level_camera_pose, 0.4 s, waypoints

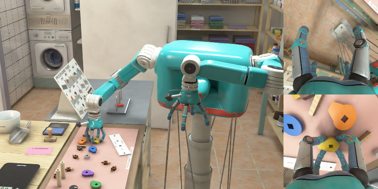R -236 880 1655, -1 100 -1, 26 1 97, 38, tips 0 -26 123, 26 0 122, 0 26 122, -26 0 122. L 177 572 1237, 0 100 0, -94 0 35, 126, tips 0 73 123, 73 0 123, 0 -73 123, -73 0 123. Base. Camera 902, 0 35 93, 100 0 0
R441720664499600499526501597038t500500500i500500500m500500500r500500500 L544643559500600500406500535126t500500500i500500500m500500500r500500500 B500500500

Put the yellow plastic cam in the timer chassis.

R441717664499600499526501597023t500505499i492500498m500492498r508500498
